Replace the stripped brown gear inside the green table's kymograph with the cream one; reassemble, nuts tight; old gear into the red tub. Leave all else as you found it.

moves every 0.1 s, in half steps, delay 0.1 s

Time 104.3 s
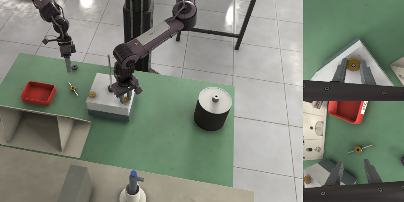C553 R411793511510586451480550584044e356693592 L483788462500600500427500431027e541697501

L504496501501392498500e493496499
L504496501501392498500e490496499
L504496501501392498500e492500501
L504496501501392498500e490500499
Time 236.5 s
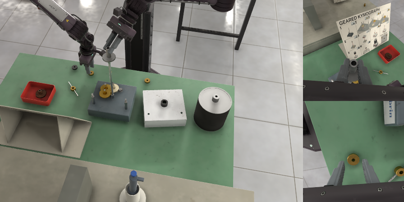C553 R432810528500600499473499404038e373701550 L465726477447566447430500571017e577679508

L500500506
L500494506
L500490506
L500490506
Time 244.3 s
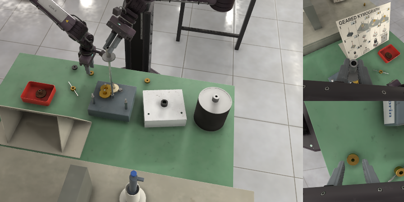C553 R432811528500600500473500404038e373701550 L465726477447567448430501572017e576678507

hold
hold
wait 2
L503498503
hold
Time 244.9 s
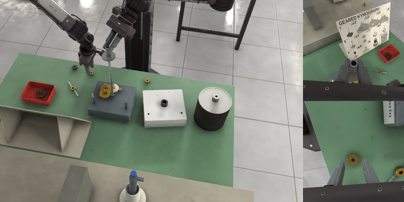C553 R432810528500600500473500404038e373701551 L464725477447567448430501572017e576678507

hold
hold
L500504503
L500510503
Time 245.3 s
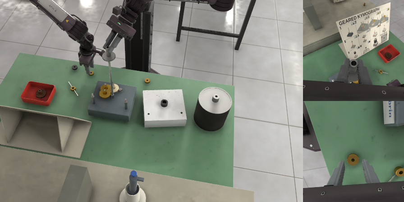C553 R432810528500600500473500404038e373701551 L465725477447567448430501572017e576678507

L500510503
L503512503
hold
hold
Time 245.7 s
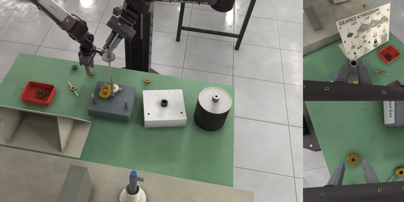C553 R432810528500600499473499404038e373700550 L465726477446566447430501572017e576679507

L502506501501500498500
L503500503502500501500
L503494503500500503500
L503490503497500503500
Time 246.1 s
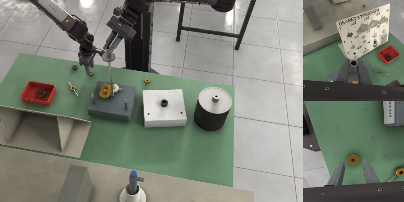C553 R432811528500600500473500404038e374701550 L465726477446565447430500572017e577679508

hold
hold
L500496503
hold
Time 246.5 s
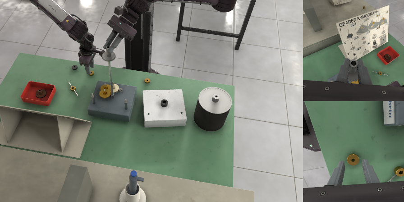C553 R432810528500600499473499404038e373701551 L465725477445564447430500572017e578679508

hold
L500500500
hold
L500500503
hold
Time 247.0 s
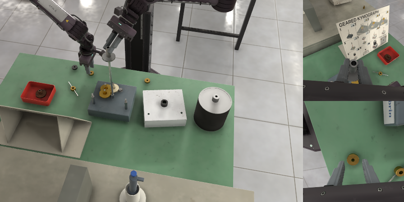C553 R432810528500600500473500404038e373701551 L465725477445564447430500572017e578679508

hold
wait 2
L500498506
L500504506
L500508503
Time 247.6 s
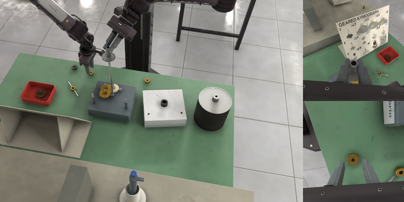C553 R432810528500600500473500404038e373701551 L465726477445564447430500572017e578679508

L502508501
L502512501
hold
hold
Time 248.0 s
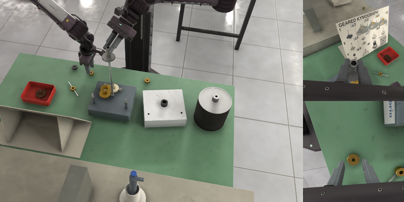C553 R432810528500600499473499404038e373700550 L465726477444563446430500572017e578680509

L502508501
L500502500
L501498498
L501494498
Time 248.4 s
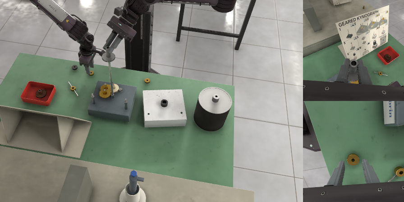C553 R432811528500600500473500404038e374701550 L465726477445564447430500572017e578680508

L500492503
hold
hold
hold
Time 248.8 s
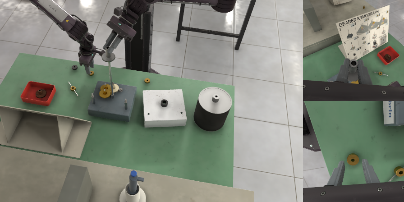C553 R432810528500600500473500404038e373701551 L465726477445564447430500572017e578680508

L502502501
L502506501
L503508503
L502508504
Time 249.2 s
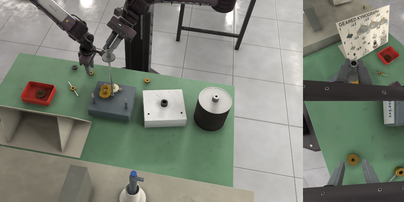C553 R432810528500600500473500404038e373701551 L465726477445564447430500572017e578680508

L500504503
hold
hold
hold
L500518503
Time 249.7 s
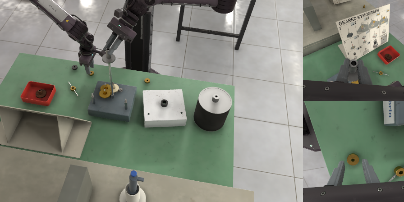C553 R432810528500600500473500404038e373701551 L465728477445564447430500572017e578681508

L500540503
L502560501e505530507
L502574501e508532507
L500586503e508540507
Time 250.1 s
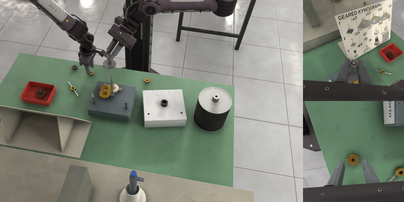C553 R432810528500600500473500404038e373700550 L465741477445564447430500572017e579687509

L500590503e503544508
L500590503e499542507
L500590503e496538505
L500590503e489538504
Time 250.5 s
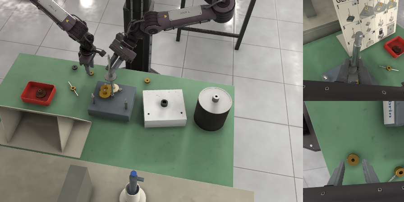C553 R432810528500600500473500404038e373700550 L465759477445565447430500572017e579694511

L500588503e485538502
L500584503e483536501
L500576503e479534500
L500554503e483522498
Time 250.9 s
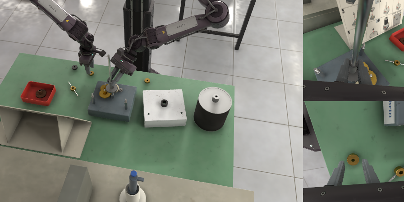C553 R432811528500600500473500404038e373701550 L465781477445565447430500572017e575704512

L500534503
L500522503
L500516503
hold
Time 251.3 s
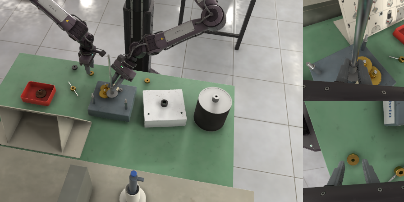C553 R432810528500600500473500404038e373701550 L465787477445565447430501572017e573707511

L500500503
hold
hold
L500502503500500500519
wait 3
L500498500
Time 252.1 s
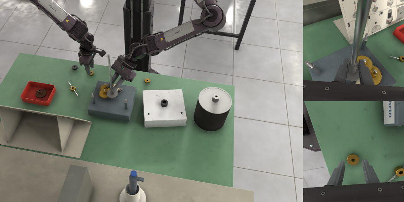C553 R432810528500600500473500404038e373701550 L465788477445564447430500572029e573707512

hold
hold
hold
L514484515
L529466528
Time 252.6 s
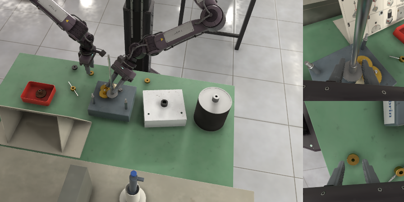C553 R432810528500600500473500404038e373701551 L465788477445564447430500572036e573707511

L539456537
L548454539499498502516
L567470529500496503500
L583492514500492500500
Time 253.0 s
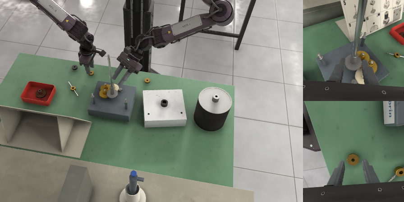C553 R432810528500600500473500404038e373701551 L473779484445564446430500571036e583702516

L592510501500488500500
L595524495500486500500
L596528490500486500500e540484543
L596528488500486500500e535482541
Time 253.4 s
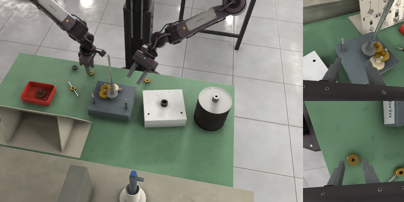C553 R432810528500600500473500404038e373701551 L493781484450564442424500565052e597698527

L596526488500486500500e533482542
L599528490500486500500
L596526490499486502500
L591528489500486500500
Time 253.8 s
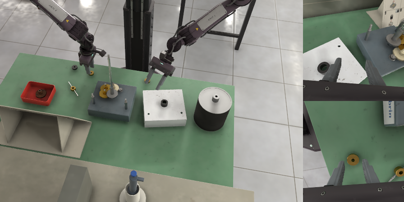C553 R432810528500600500473500404038e373701550 L515787481456564437418499557052e605694537

L569530478500488500500
L545530470500490500500
L516522472
L497514479
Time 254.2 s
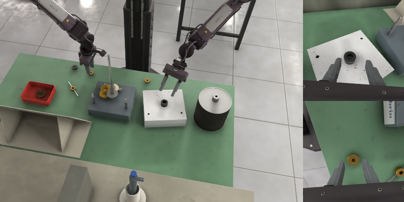C553 R433810528500600500473500404038e373701550 L532795475462564433413499549052e606694540

L492506488
hold
hold
hold
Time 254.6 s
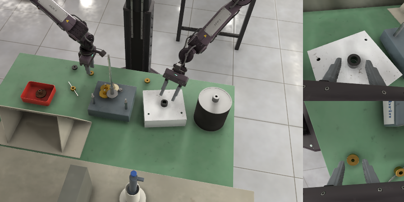C553 R432810528500600500473500404038e373701550 L531796473462564433413499549052e605695538

hold
hold
L497498503
L497498503
hold
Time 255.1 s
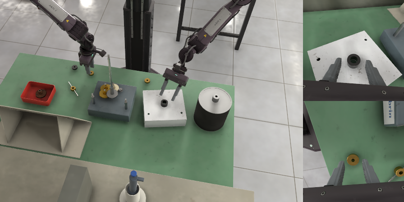C553 R432810528500600500473500404038e373701550 L531796473462564433413499549052e605695538

hold
L492512491498502499500
L486526480498504499500
L486524480498504499500
L489516485
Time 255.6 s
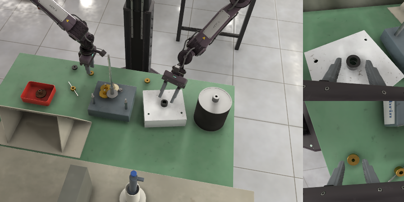C553 R433810528500600499473499404038e373701550 L529799470461564433413500550052e603697535

L495508493
L499502502
hold
L500498503500500500460
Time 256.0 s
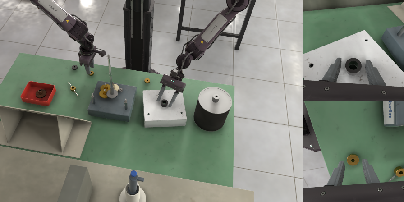C553 R433810528500600500473500404038e373701550 L528802468461564434414500551052e601699533

L500498503500500500460
L499498502500500500460
hold
hold
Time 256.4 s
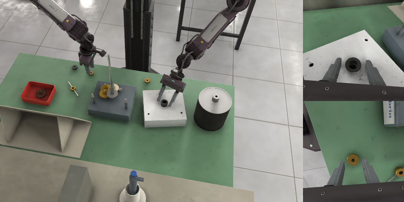C553 R432810528500600500473500404038e373701550 L527802468461564434414500551051e601699533

L500498503500500500460
L500498503500500500467
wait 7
L503498503
hold
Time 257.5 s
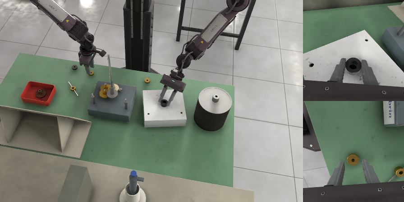C553 R432810528500600500473500404038e373701550 L528802468461564434414500551033e601699533

hold
hold
L499474502
L496448502e516470512
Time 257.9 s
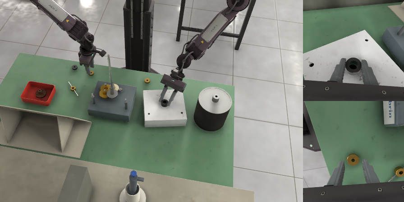C553 R432810528500600500473500404038e373701550 L528802468461564434414500551033e601699533

L487420502498502499500e520460517
L479404506498504499500
L471396506499506502500
L464398505499506502500
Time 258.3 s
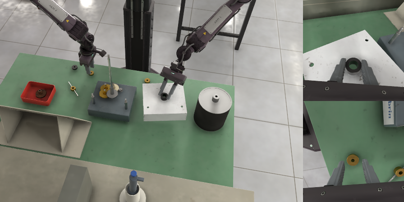C553 R433810528500600500473500404038e373700550 L526787469461565435414501552033e606691538

L462398504497506500500
L462398504499506502500
L464398505499506502500
L462398507497506500500
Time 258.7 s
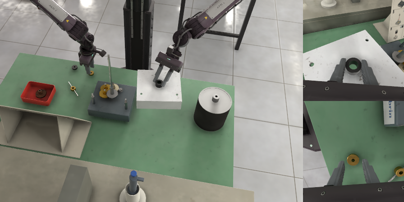C553 R433810528500600500473500404038e373701550 L518765470458565436417500555033e610685544

L462400507498506499500
L464400505500508500500
L462398507499508502500
L462398507499506502500
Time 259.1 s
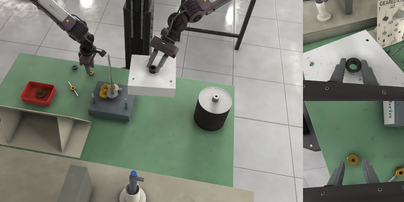C553 R433810528500600500473500404038e373701550 L510743471455565439420501560033e610682545

L462398507500506500500e481468457
L461400506498506499500e475462452
L455404506498506499500e471460451
L442412508499506502500
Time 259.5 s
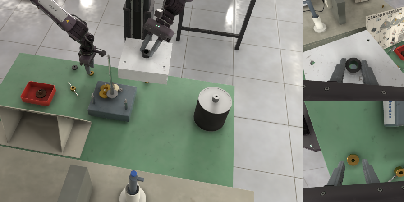C553 R433810528500600500473500404038e373701550 L502721472452564440423501563033e607675538

L426430509499506502500
L409454513500508500500
L400478514500508500500
L398496514499506502500
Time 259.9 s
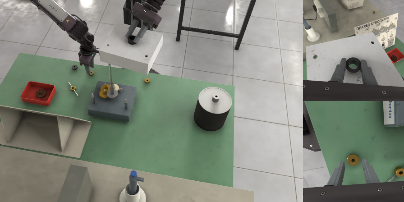C553 R433810528500600500473500404038e373701550 L484706475448565444427500568031e590664519

L412512513499506502500e422482443
L431520512
L462524510499502502500
L489524506
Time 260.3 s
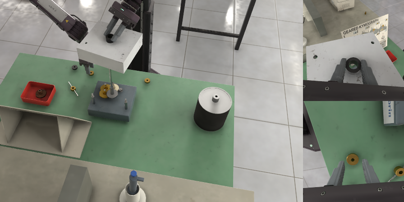C553 R432811528500600500473500404038e373700550 L466709476446564445429501570031e578662511

L503512503
hold
hold
hold
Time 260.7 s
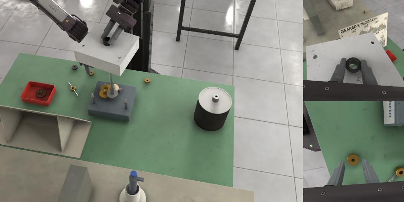C553 R432810528500600500473500404038e373700551 L465713477446564445429500570031e576663509

L502506501500490500500
L503520500500480500500
L502538501501476498500
L503554503501474498500
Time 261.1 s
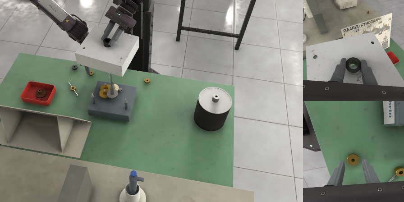C553 R432810528500600500473500404038e373700551 L465715477450564441424500565031e573663508

L502572504500484500500
L500588506500494500500e486540488
L505592504e497546492
L505592504e502550494
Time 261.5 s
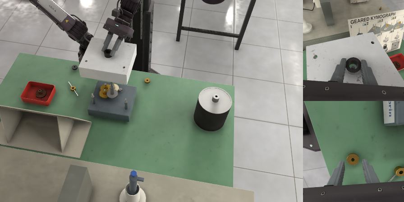C553 R432811528500600500473500404038e373701551 L465732476459565436416501554031e565668503

L503592505e504548498
L502592504e501542498
L502592504e494534498
L502592504
